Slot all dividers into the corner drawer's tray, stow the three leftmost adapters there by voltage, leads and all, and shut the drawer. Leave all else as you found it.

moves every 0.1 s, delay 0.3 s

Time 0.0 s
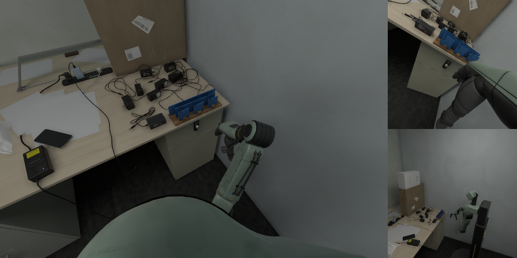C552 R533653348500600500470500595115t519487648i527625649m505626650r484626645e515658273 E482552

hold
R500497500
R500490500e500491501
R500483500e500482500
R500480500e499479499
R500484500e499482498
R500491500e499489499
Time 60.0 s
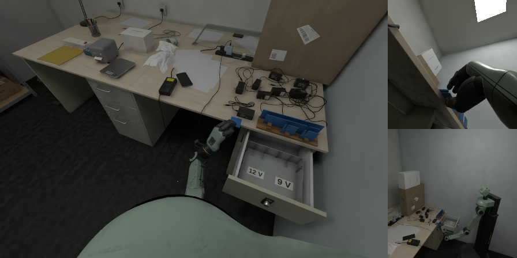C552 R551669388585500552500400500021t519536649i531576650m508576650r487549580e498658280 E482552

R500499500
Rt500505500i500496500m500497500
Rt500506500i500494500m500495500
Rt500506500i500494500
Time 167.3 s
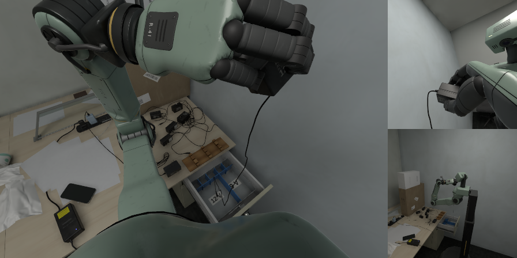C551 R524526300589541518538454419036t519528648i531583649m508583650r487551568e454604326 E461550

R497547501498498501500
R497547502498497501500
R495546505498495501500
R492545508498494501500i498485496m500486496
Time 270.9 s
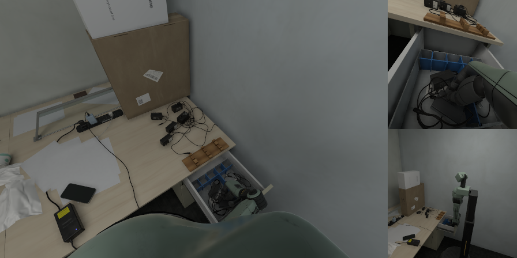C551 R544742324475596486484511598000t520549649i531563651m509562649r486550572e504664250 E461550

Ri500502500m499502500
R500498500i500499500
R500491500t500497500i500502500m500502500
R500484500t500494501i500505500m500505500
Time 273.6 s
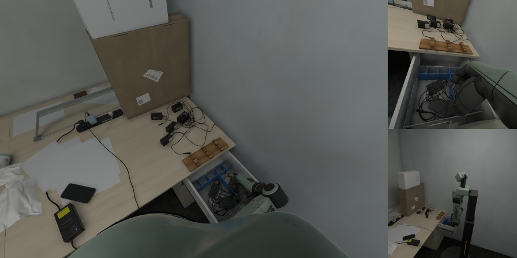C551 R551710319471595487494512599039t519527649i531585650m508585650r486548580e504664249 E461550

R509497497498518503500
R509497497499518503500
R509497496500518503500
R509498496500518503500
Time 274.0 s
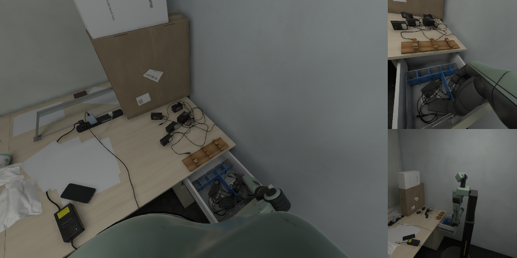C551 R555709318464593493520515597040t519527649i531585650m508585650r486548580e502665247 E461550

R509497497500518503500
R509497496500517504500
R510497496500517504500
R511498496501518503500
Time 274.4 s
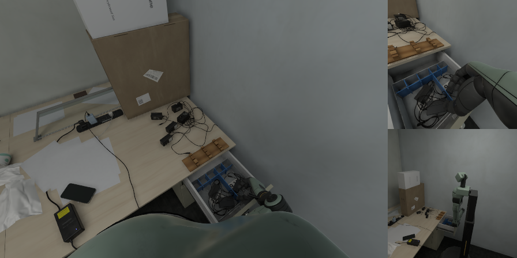C551 R559707317458591504546517587040t519527649i531585650m508585650r486548580e499665245 E461550

R512499495501518503500
R514499494501517503500
R517499494502517503500
R519500494503518503500
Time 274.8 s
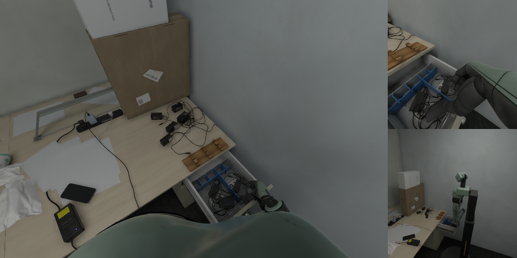C551 R563706316456588517567520572040t519527649i531585650m508585650r486548580e496665243 E461550

R519501493503518504500
R519501493503518504500
R520500493503517503500
R520500493503517503500
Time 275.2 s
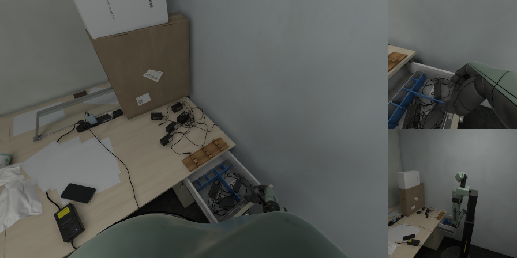C551 R571706314457585532583522552040t519527649i531585650m508585650r486548580e495665242 E461550

R519501493504518503500
R519501493504518502500
R519501493505517502500
R518501493505517503500
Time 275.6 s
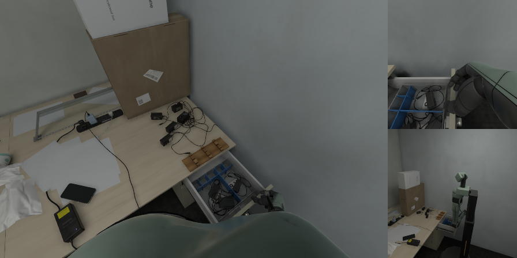C551 R580705311463580547592525529040t519527649i531585650m508585650r486548580e494665241 E461550

R516501494504515502500
R513500496503512501500
R509500497503508501500
R506500498502505501500
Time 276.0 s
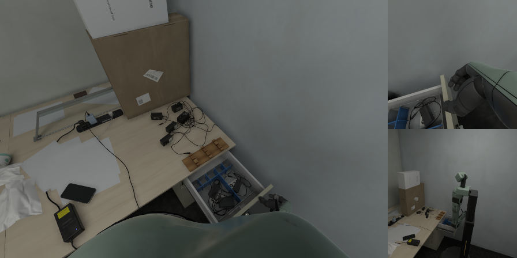C551 R589706309474574562596528506040t519527649i531585650m508585650r486548580e493665241 E461550

hold
R501500500500501500500
hold
hold
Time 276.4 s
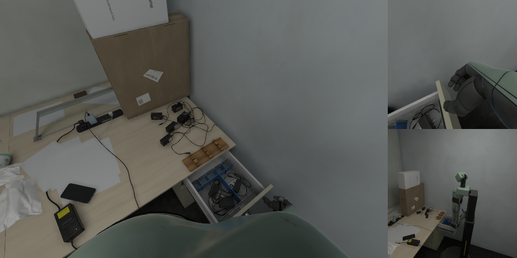C551 R593706308480572567595530497040t519527649i531585650m508585650r486548580e493665241 E461550

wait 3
R502512497
R504525494
R506536492
R505542492
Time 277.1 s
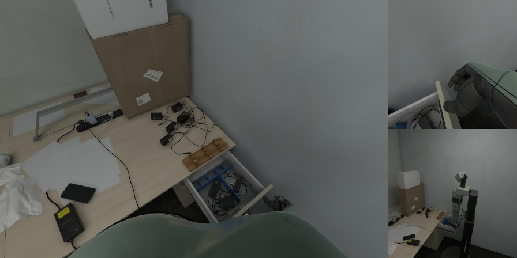C551 R593706308480572567595530496040t519527649i531585650m508585650r486548580e493665241 E461550

R502541496
R499538500
R498534503
R497529505
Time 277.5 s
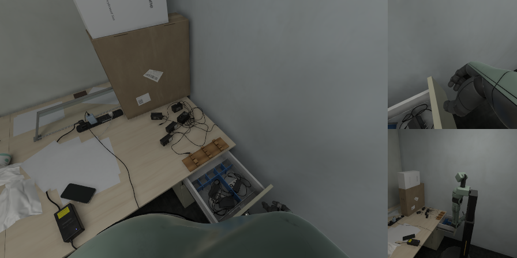C551 R595721305480571567595530497040t519527649i531585650m508585650r486548580e495665241 E461550

R494518507
R492508511
R489502516500499500500
R486500520
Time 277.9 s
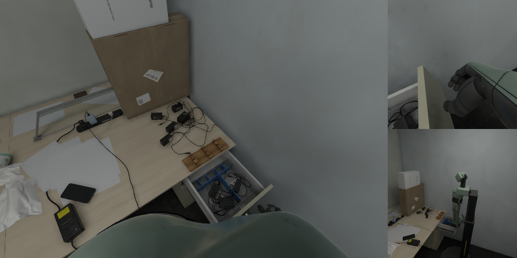C551 R595736306480571567595530497040t519527649i531585650m508585650r486548580e497665242 E461550

R479501530501498501500
R474502539502496502500t503495501
R472502543502496503500t504494501
R472501543502496502500t504494501
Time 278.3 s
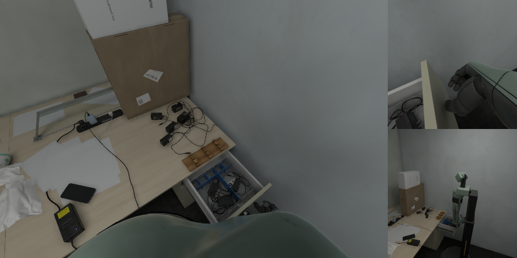C551 R590738313479572567595530497036t517530648i531585650m508585650r486548580e496665242 E461550

R473500542502496502500t503493501
R473500541502496502500t503493501
R473500540502496502500t504493501
R473500540502496502500t504493501
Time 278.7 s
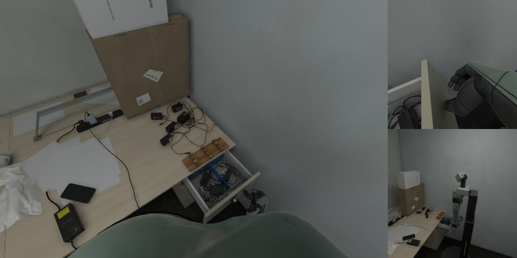C551 R579738330473569567594533504037t518529648i531585650m508585650r486548580e496665243 E461550

R474500541502496502500t503493501
R474500541502496503500t503493501
R473500541502496503500t503493501
R473500540502496502500
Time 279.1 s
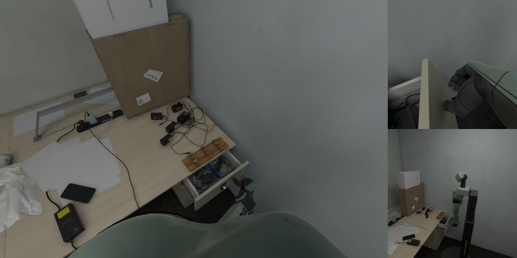C551 R567739348467567567593535511038t519528648i531585650m508585650r486548580e498665247 E461550

R475500539502496502500
R477500536502496502500
R483500525
R490500514t501497501
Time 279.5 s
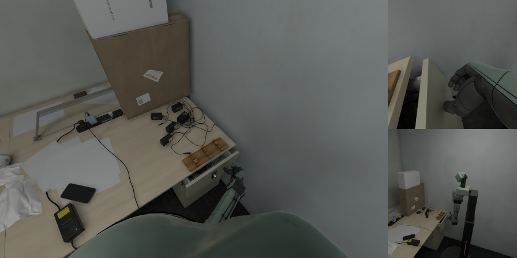C551 R555739366461564566591538517041t520526649i531585650m508585650r486548580e501664255 E461550

R494500509500499500500t499502500
R494500509t498503500
R494500510501499501500t499503499
R494501510t500503500
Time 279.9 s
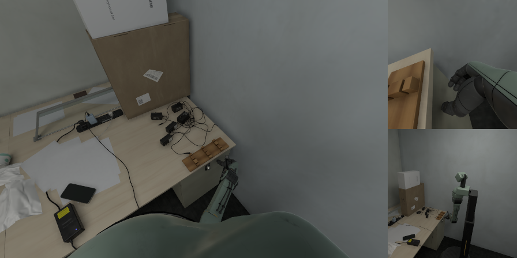C551 R547739378457562566590539521045t522522649i531585650m508585650r486548580e504662262 E461550

R496501508t502501500
R496501506t505499501
Rt507498501
R498502504t509497501
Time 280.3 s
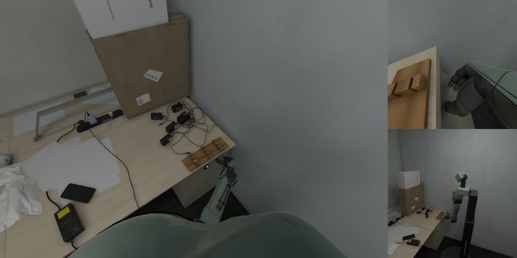C551 R545739382455561565589540524039t515527648i531585650m508585650r486548580e504662265 E461550

R499502503t510496501
R501501496t511496501
R505498488t511495502
R511494478t508495501
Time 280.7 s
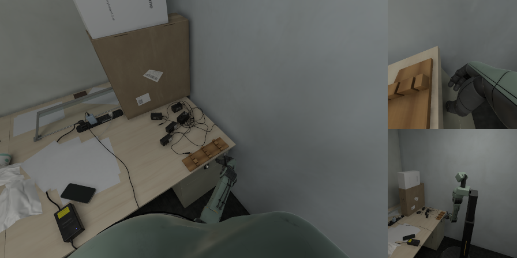C551 R544738382455561565588540524037t514529648i531585650m508585650r486548580e504661265 E461550

R515491469t499499500
R518486467t495502500
R519482470
R516482475t497502500
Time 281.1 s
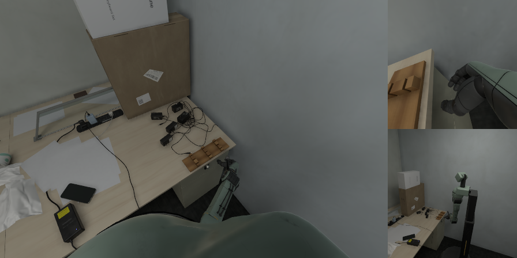C551 R548737374456561565589540523042t526524649i531585650m508585650r486548580e503663260 E461550

R513484480
R510488486
R506493491
R503497496
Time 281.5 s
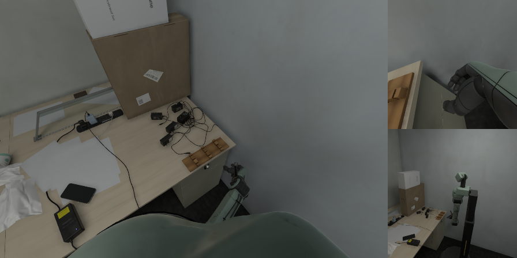C551 R555729362456561565589540523040t520527649i531585650m508585650r486548580e500664251 E461550

hold
R500499500
hold
hold
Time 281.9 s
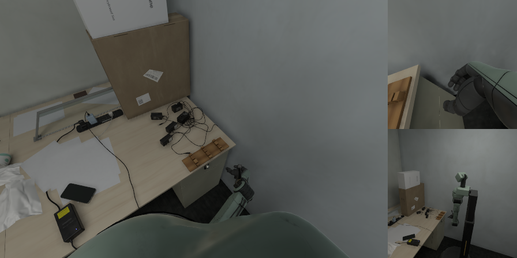C551 R557727359456561565589540523040t520527649i531585650m508585650r486548580e499665249 E461550

hold
hold
hold
hold
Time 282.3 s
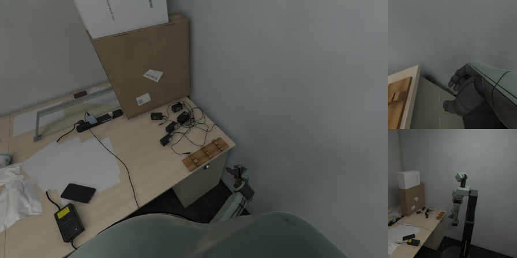C551 R557726359456561565589540523040t520527649i531585650m508585650r486548580e499665249 E461550

hold
hold
hold
hold
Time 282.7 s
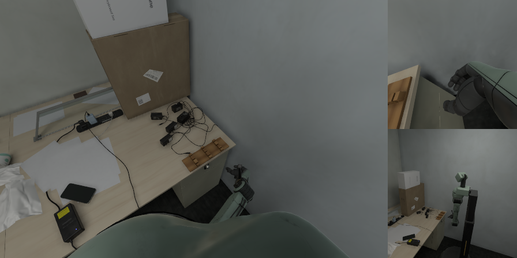C551 R557726359456561565589540523040t520527649i531585650m508585650r486548580e499665248 E461550

done
